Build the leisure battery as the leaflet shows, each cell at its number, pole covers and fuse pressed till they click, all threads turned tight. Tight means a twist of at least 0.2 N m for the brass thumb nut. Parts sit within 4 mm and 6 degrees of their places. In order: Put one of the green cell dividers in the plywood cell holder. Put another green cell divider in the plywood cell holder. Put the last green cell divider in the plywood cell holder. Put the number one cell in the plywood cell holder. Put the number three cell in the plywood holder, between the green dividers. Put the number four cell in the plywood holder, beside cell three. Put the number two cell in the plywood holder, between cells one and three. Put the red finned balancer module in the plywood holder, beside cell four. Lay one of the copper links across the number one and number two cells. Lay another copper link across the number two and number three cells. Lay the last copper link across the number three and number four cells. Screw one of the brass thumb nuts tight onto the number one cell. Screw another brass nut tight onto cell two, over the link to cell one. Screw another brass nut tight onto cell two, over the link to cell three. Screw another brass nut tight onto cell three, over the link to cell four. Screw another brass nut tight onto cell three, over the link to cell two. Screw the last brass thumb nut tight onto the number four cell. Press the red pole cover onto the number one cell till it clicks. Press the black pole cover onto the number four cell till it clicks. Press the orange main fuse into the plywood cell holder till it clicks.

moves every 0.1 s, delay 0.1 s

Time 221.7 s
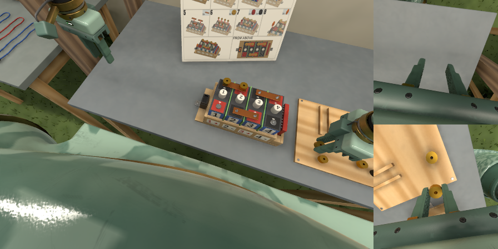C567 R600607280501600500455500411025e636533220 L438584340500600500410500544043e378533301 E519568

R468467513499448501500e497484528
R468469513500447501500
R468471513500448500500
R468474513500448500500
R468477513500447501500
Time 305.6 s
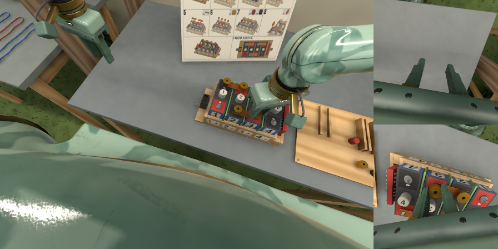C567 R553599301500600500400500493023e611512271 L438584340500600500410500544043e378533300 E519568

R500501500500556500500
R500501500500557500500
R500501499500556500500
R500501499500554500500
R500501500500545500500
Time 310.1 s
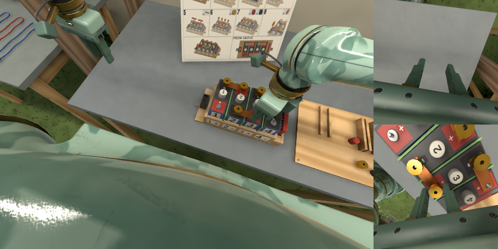C567 R553599300500600500565500576023e618540267 L438584340500600500410500544043e379533300 E519568

hold
R500500500500510500500
R500500500500526500500
R500500500500541500500
R500500500500551500500
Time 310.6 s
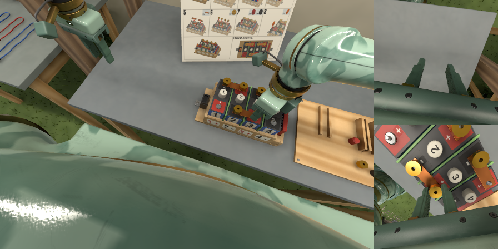C567 R553599301499600500576500565023e617539267 L438584340500600500410500544043e379533300 E519568

R500500500500556500500
R500500500500558500500
R500500500500559500500
R500500500500559500500
R500500500500558500500
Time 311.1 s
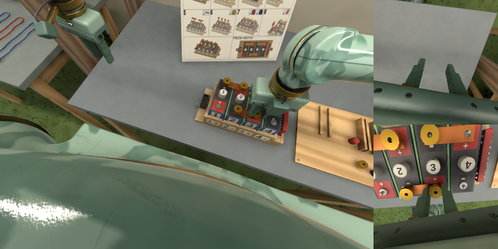C567 R553599301500600501595500469023e617532269 L438584340500600500410500544043e379533300 E519568

R500500500500558500500
R500500500500558500500
R500500500500559500500
R500500500500559500500
R500500500500559501500
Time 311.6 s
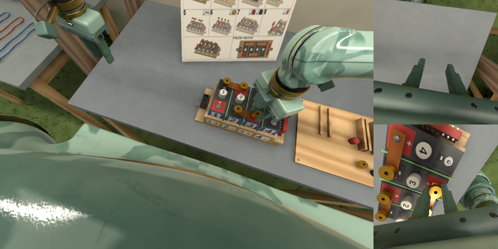C567 R553599301500600501518501402023e615524270 L438584340500600500410500544043e379533300 E519568

R500500500500558501500
R500500499500558500500
R500500499500559500500
R500500499500559500500
R500500499500559500500
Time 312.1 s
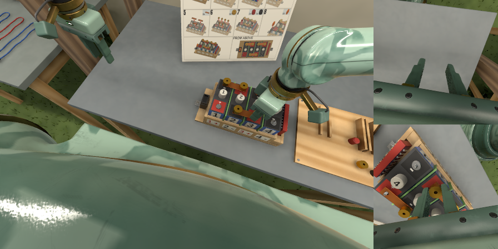C567 R553599301500600501422501438023e613516270 L438584340500600500410500544043e379533300 E519568

R500500499500558501500
R500500499500558501500
R500500499500558500500
R500500499500559500500
R500500499500558501500
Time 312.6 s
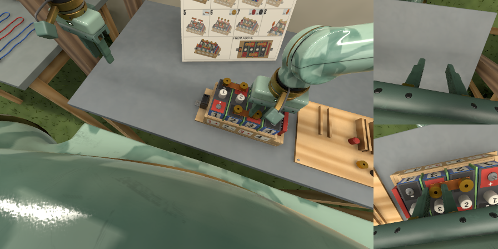C567 R553599301500600501409500541023e609508271 L438584340500600500410500544043e379533300 E519568

R500500499500552501500
R500500499500541500500
R500500500500525500500
R500500500500511500500
hold
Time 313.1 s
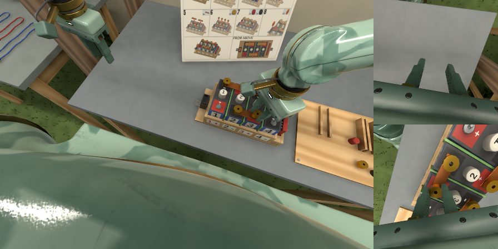C567 R553599301500600500468500595023e604501272 L438584340500600500410500544043e379533300 E519568

hold
R500500500500500500511
hold
hold
hold
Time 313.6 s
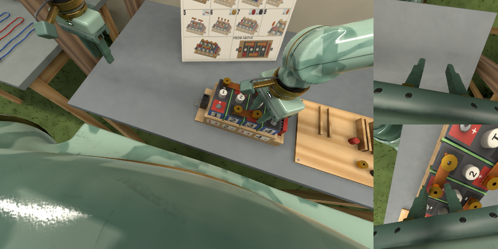C567 R553599301500600500470500596034e604501272 L438584340500600500410500544043e379533300 E519568

R500499499500497500500
R500499499500483500500
R500500499500468500500
R500500500500455500500
R500500500500448500500
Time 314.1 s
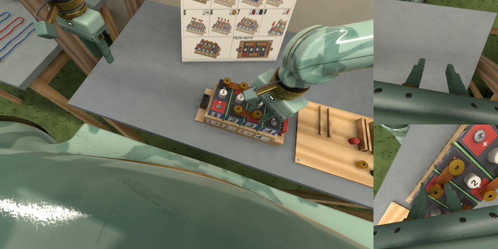C567 R553599301500600500441500581034e606503272 L438584340500600500410500544043e379533300 E519568

R500500500500445500500
R500499499500444500500
R500499499500444500500
R500500500500444500500
R500500500500443500500
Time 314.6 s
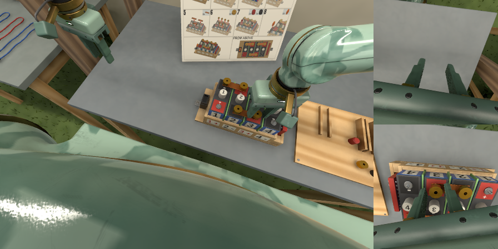C567 R553599301500600500400500492034e611511271 L438584340500600500410500544043e379533300 E519568

R500500500500443500500
R500500499500444500500
R500500499501444500500
R500500499501444500500
R500500500500444500500
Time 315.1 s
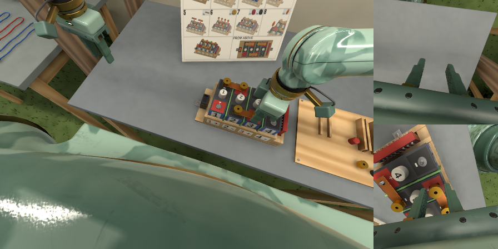C567 R553599301500600501457500410034e614519270 L438584340500600500410500544043e379533300 E519568

R500500500500444500500
R500499500500444500500
R500499499500444499500
R500500499501444500500
R500500500501443500500
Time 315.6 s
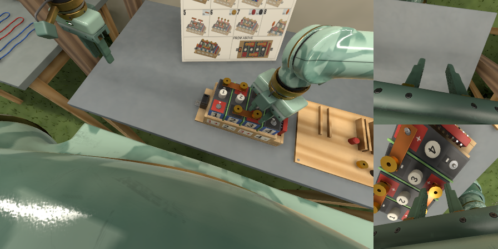C567 R553599301500600500556500417034e616527269 L438584340500600500410500544043e378533300 E519568

R500500500500444500500
R500500500500445500500
R500500500500444500500
R500500499501444500500
R500500499501444500500
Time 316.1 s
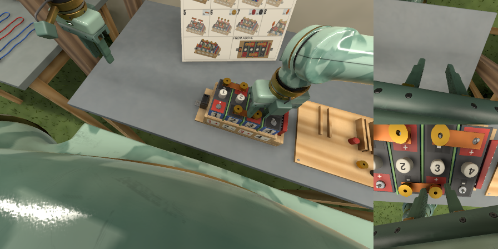C567 R553599301500600500600500507034e617534268 L438584340500600500410500544043e379533300 E519568

R500499499500444499500
R499499500500446499500
R499500500500455500500
R500500499500468500466
R501500499500483500500
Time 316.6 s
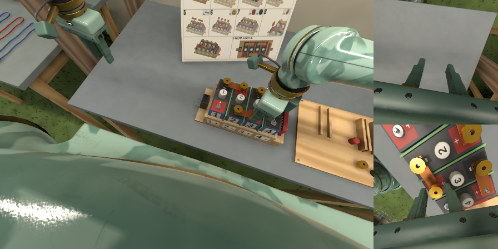C567 R553599300500600500555500584034e617540267 L438584340500600500410500544043e379533300 E519568

R500500500500494500500
hold
R500500500500503500500
R500500500500517500500
R500500500500532500500
